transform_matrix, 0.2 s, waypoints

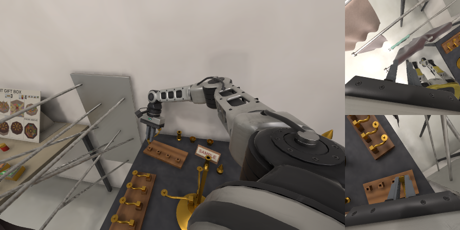R 493 -378 106, -5 35 -93, 99 14 0, 13. L 335 300 370, 19 -7 -98, -34 -94 0, 24. Base. Head -51 33. Camera 97 -69 559, 53 -65 -54, -78 -63 0
right matrix: -0.135 0.990 -0.048 0.493 0.924 0.144 0.354 -0.378 0.357 0.004 -0.934 0.106; gripper: 0.013
left matrix: 0.923 -0.336 0.190 0.335 -0.329 -0.942 -0.067 0.300 0.202 -0.001 -0.979 0.370; gripper: 0.024
base: 0.000 0.000 0.000
head: -0.888 0.572

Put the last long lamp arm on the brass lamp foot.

right matrix: 0.030 0.999 0.014 0.468 0.939 -0.033 0.342 -0.364 0.343 0.003 -0.940 0.148; gripper: 0.000
left matrix: 0.919 -0.347 0.190 0.334 -0.340 -0.938 -0.069 0.300 0.202 -0.001 -0.979 0.371
head: -0.885 0.572
